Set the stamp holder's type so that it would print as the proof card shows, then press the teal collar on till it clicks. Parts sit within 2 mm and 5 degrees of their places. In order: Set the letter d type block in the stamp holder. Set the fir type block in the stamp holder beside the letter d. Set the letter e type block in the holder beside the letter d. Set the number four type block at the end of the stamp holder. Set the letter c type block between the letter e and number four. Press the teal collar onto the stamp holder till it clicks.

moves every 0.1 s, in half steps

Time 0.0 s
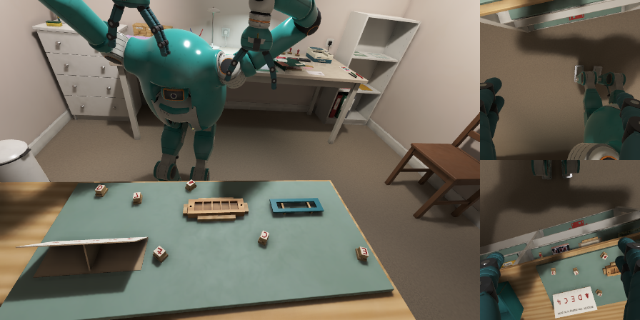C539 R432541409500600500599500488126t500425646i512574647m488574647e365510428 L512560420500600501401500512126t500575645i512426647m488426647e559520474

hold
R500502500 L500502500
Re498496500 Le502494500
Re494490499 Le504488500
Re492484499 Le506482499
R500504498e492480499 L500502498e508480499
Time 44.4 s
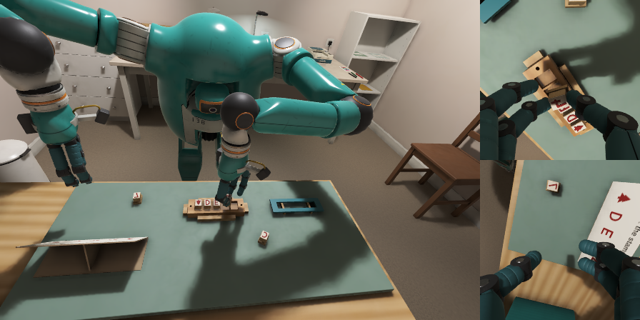C539 R421586332500600500547500412042t500470646i512530646m488529647e362515376 L502606339500600499455499411022t500515646i512468646m488484648e571556366

L527516522502456500500
L518516515502472500500
L509514507502486498500
L502510502
hold
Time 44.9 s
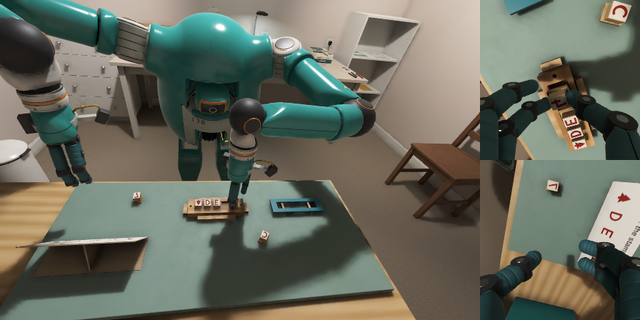C539 R421586332500600500547500412042t500470646i512530646m488529647e362515376 L506610342500600500472500404022t500515646i512468646m488484648e575559368

L500502500500500500500
hold
hold
L502504500
L502506500500502500500
L502508500
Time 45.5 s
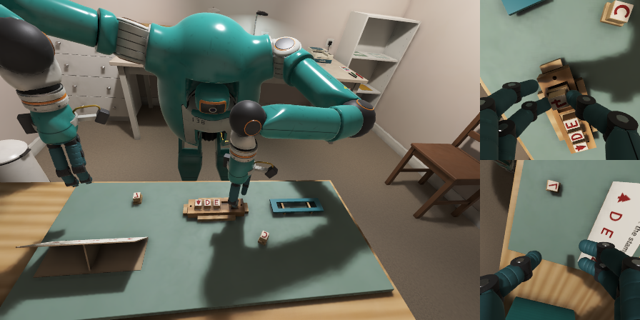C539 R421586332500600500547500412042t500470646i512530646m488529647e363515376 L506611342500600500471500404022t500515646i512468646m488484648e576559369

L502508498
hold
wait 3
L500502500
L500508500
L500512500500502500500
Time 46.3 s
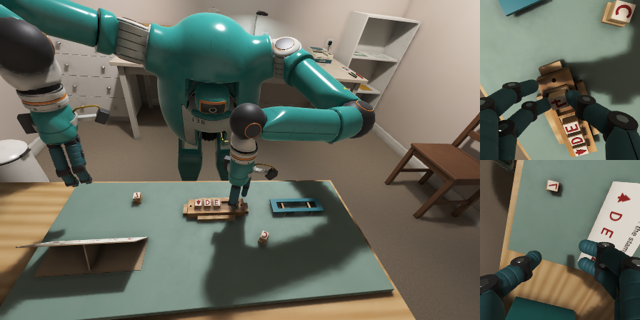C539 R421586332500600500547500412042t500470646i512530646m488529647e363515376 L506612342500600500471500404022t500515646i512468646m488484648e576560369

L498510500
L498506500
L500504500
hold
hold
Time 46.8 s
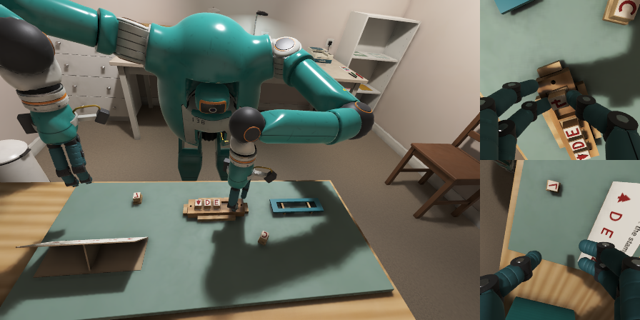C539 R421586332500600500547500412042t500470646i512530646m488529647e363515376 L506614342500600500470500404022t500515646i512468646m488484648e576561369

hold
Lt500501500m500501500
L500500500500502500500t500499500m500501500
Lt500501500i500498500m500499500
L500498500t500502500i500497500m500497500
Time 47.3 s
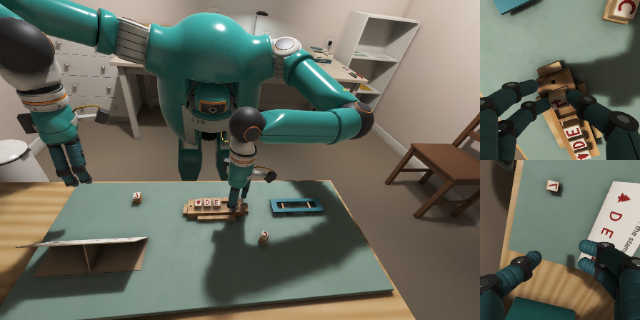C539 R421586332500600500547500412042t500470646i512530646m488529647e363515376 L506614342500600500470500405025t500517646i512467646m488483648e576561369

L500492500t500504500i500495500m500496500
L500484498t500512499i500492500m500488499
L507476493500502500500t500512499m500489499
L514470484500510500500i500498500m500492499
L526466469500520500500i500502500
